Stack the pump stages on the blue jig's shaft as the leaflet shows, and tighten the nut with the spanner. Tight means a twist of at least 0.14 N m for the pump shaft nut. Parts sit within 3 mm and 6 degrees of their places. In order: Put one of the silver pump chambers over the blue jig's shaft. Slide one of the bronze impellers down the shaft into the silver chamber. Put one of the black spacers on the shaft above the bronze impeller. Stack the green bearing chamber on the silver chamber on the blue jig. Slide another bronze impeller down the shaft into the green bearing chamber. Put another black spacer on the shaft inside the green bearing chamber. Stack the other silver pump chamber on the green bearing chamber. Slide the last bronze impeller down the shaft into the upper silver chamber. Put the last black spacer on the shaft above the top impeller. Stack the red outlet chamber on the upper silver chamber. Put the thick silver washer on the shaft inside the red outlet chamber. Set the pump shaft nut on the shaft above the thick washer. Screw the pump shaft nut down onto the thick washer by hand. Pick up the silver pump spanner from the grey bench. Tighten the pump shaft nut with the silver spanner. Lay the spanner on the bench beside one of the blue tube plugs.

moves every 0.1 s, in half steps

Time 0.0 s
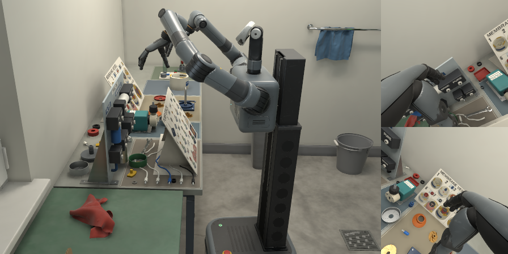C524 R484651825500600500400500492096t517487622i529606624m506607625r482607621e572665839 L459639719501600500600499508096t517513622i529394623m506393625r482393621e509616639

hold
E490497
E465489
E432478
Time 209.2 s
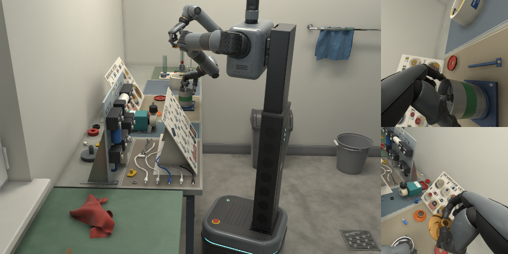C524 R481646858507599484408501462006t517529608i525559609m506545563r486543556e570654879 L496712845464588468574506433067t517510623i529398625m506456575r487460566e497622774

L499486498e490504491
L501470497500498500500e483508482
L501454496e477510476
L493446486e471500472
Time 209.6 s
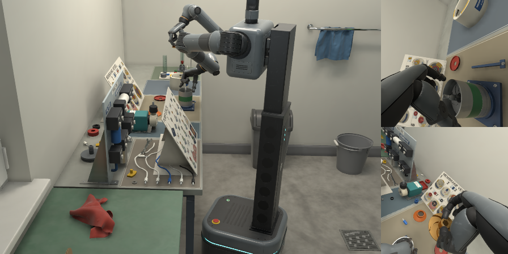C524 R481646858507599484408501462006t517529608i525559609m506545563r486543556e570654879 L496708845465588468575506434067t517510623i529398625m506456575r487460566e494623771

L473452459504498499500e451478451
L452462430506496494500
L438472407507492491500
L432480395511488488500e435472385
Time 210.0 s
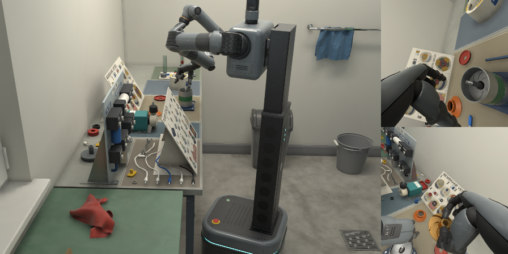C524 R481646858507599484408501462006t517529608i525559609m506545563r486543556e569655879 L487698832469591471577506436067t517510623i529398625m506456575r487460566e481618755

L430484391512486487500e445472373
Re500500500 L428484391514486485500e458472366
L430486391516484484500e470474358
L429484391518484485500e492476355
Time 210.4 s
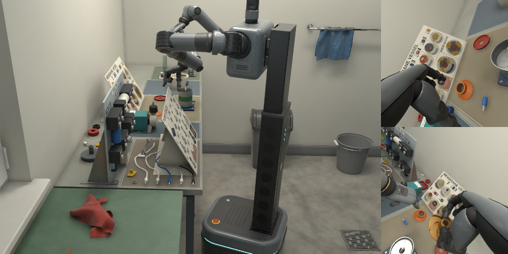C524 R481647857507599484408501462006t517529608i525559609m506545563r486543556e570655879 L474695811480596478583504444067t517510623i529398625m506456575r487460566e472612725

L427482392518484485500e505470350
L428486390516484486500e522476355
L430484389517484488500e538474364
L430484391516486490500e549470377
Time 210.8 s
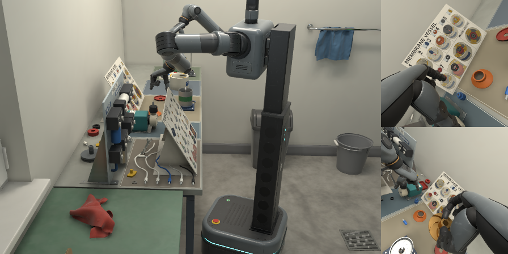C524 R481646857507599484408501462006t517529608i525559609m506545563r486543556e570654879 L457691784494599492590502456067t517510623i529398625m506456575r487460566e476607694

L436486401514490491500
L443488414511492494500
L459492438505494496500
L474494462503496497500
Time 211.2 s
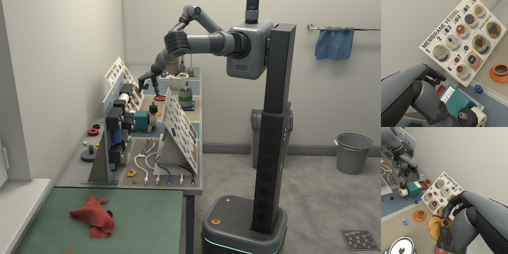C524 R481646857507599484408501462006t517529608i525559609m506545563r486543556e570654879 L446689766500600500593500462067t517510623i529398625m506456575r487460566e486602676

L488496483
hold
hold
hold
